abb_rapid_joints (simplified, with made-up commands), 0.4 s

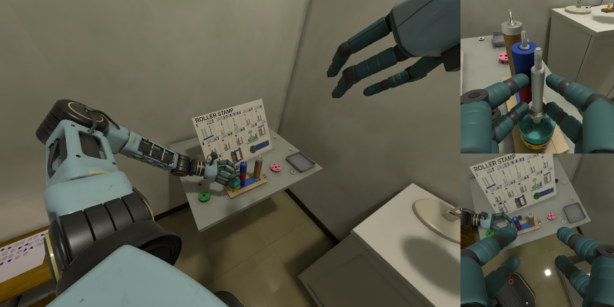R joints 131 19 -80 85 -69 76 -63, 447 76 532, 42 50 -76, 76 -65 0, 42, tips 19 -29 131, 19 29 131, -19 29 131, -19 -28 131. L joints -24 104 -26 110 51 35 112, 457 322 112, 69 -63 -34, -67 -74 0, 17, tips 19 17 131, 19 -17 131, -19 -17 131, -19 17 131. Torso joints 658. Base. Head 40 41. Camera 117 57 606, 57 49 -66, 65 -76 0
T_ROB_R: MoveAbsJ [130.5,18.9,-80.3,84.8,-69.3,76.1,-63.5], v10, fine, tool0;
T_ROB_R: g_MoveTo 41.9;
T_ROB_R: Set_thumb [18.6,-29.1,131.1];
T_ROB_R: Set_index [18.6,28.9,131.3];
T_ROB_R: Set_middle [-18.6,28.9,131.3];
T_ROB_R: Set_ring [-18.6,-28.5,131.0];
T_ROB_L: MoveAbsJ [-23.7,104.0,-25.6,110.1,50.8,35.1,112.3], v10, fine, tool0;
T_ROB_L: g_MoveTo 17.3;
T_ROB_L: Set_thumb [18.6,16.6,131.1];
T_ROB_L: Set_index [18.6,-16.8,130.9];
T_ROB_L: Set_middle [-18.6,-17.2,131.1];
T_ROB_L: Set_ring [-18.6,16.9,131.3];
Set_torso [658.3];
Set_base [0.0,0.0,0.0];
Set_head [40.5,41.3];

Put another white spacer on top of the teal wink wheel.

T_ROB_R: g_MoveTo 41.8;
T_ROB_R: Set_index [18.6,29.0,131.2];
T_ROB_R: Set_middle [-18.6,28.0,130.5];
T_ROB_R: Set_ring [-18.6,-28.8,131.0];
T_ROB_L: MoveAbsJ [-28.4,99.1,-20.5,107.7,45.9,33.1,114.0], v60, fine, tool0;
T_ROB_L: g_MoveTo 31.7;
T_ROB_L: Set_thumb [18.6,24.5,131.1];
T_ROB_L: Set_index [18.6,-23.3,130.9];
T_ROB_L: Set_middle [-18.6,-20.6,129.7];
T_ROB_L: Set_ring [-18.6,19.4,129.4];
Set_base [0.0,-0.1,0.0];
